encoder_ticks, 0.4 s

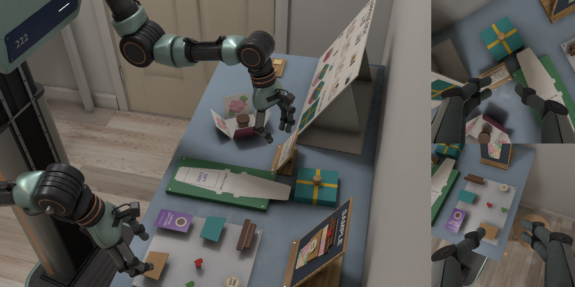R joints -11 18 122 28 -83 71, 441 -237 933, 41 24 -88, 50 -87 0, 59, tips 0 -39 146, 12 37 147, -12 37 147. L joints 15 1 90 5 -90 67, 557 228 892, 26 -6 -96, -39 -92 -4, 38, tips 0 28 145, 12 -27 147, -12 -27 146. Torso joints 820. Base. Camera 873 -691 1795, -34 63 -69, 91 42 -6
1919,2250,3435,2365,1108,2854,59,0,-39,146,12,37,147,-12,37,147,2219,2058,3068,2101,1028,2810,38,0,28,145,12,-27,147,-12,-27,146,820,0,0,2048

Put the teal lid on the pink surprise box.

1919,2250,3435,2366,1108,2853,59,0,-38,146,12,37,147,-12,37,147,2339,2011,2819,2049,1238,2956,40,0,29,146,12,-28,146,-12,-28,146,820,0,0,2048
